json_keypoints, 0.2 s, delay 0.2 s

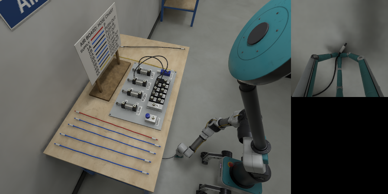R 485 -103 15, 0 0 -100, -24 97 0, 5, tips 0 -12 201, 6 5 201, -6 4 201. Base. Camera 659 445 1841, 17 -53 -83, -95 -30 -1
{"arm": {"points": [484.5, -103.0, 135.1, 487.6, -115.2, 15.1, 481.7, -90.8, 15.1], "thumb": [0.0, -11.6, 200.9], "index": [6.0, 4.6, 200.9], "middle": [-6.4, 4.2, 201.1]}, "base": [0.0, 0.0, 0.000]}

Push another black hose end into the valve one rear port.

{"arm": {"points": [485.1, -102.6, 183.8, 487.6, -112.2, 63.8, 482.8, -92.8, 63.8], "thumb": [0.0, 0.9, 197.0], "index": [-7.6, -4.4, 195.5], "middle": [7.2, -4.7, 195.8]}, "base": [0.1, 0.1, 0.000]}
